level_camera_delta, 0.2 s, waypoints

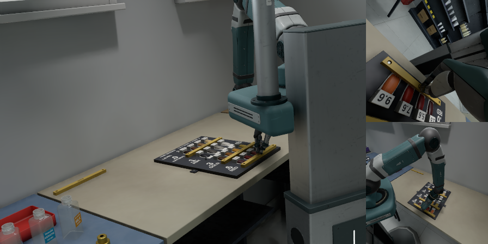R 224 544 1491, -25 95 -17, 62 2 -78, 0, tips 13 41 124, 17 50 125, 6 44 69. Base. Camera 582, -3 26 96, 99 11 0

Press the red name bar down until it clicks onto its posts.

R499510498499500500500t504513496i503487495m500500498 B500500500
